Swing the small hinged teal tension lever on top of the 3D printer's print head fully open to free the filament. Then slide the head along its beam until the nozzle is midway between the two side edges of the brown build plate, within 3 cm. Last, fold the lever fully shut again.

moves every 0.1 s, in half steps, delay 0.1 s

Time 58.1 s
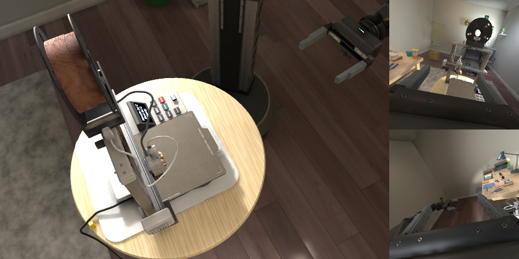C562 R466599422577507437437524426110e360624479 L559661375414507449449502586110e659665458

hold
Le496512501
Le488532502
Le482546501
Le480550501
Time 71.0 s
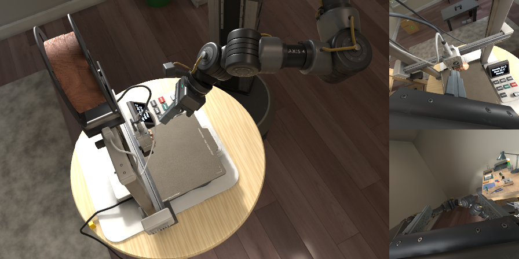C562 R466599422577507437437524426110e360624479 L465696360433567469497540592000e572661378

hold
hold
hold
L523492509503492505540
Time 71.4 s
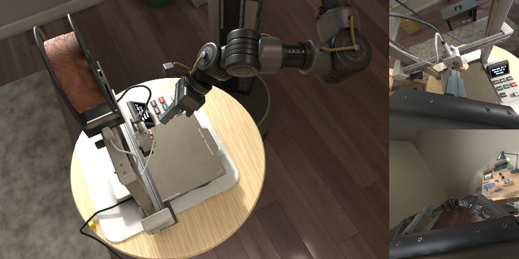C562 R466599422577507437437524426110e360624479 L465696360433567469497540592000e572661378

L547484521509484509540
L570474531512478514540
L580468534516474515540
L582464535516472515540
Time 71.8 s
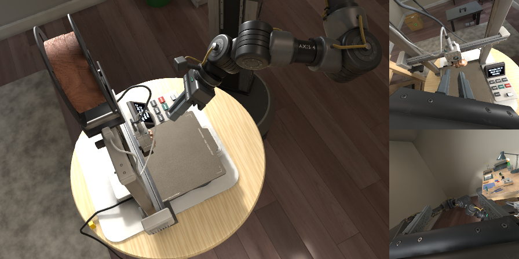C562 R466599422577507437437524426110e360624479 L473693364432565465486535593027e580661379

L572464531516474515540
L555470524512478512540
L538478518509486507540
L519490509
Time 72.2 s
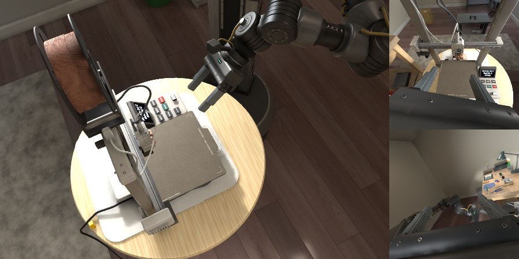C562 R466599422577507437437524426110e360624479 L488685370432561459466523591084e592657379

L508498501502498500500
L500500500
hold
hold
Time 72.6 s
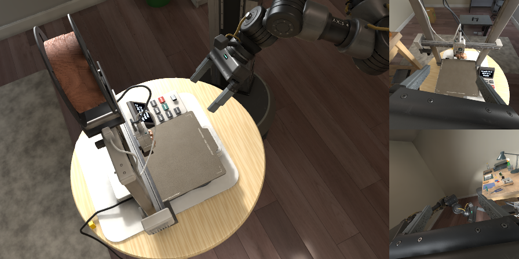C562 R466599422577507437437524426110e360624479 L491684371433561459463520591110e593655379

hold
hold
hold
hold
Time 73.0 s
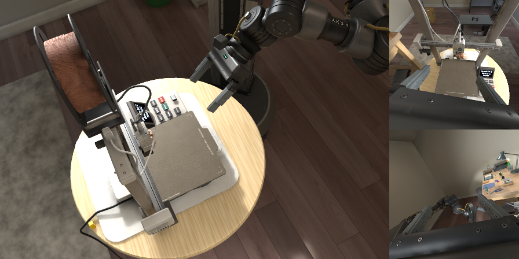C562 R466599422577507437437524426110e360624479 L491684372433561459463520591110e593655379

hold
hold
hold
hold
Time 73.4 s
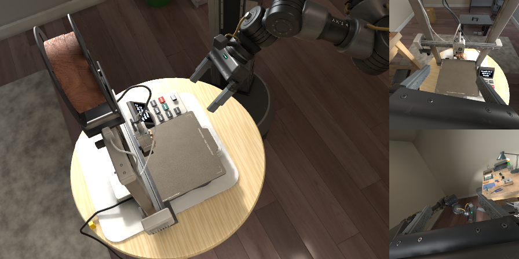C562 R466599422577507437437524426110e360624479 L491684372433561459463520591110e593655379

done
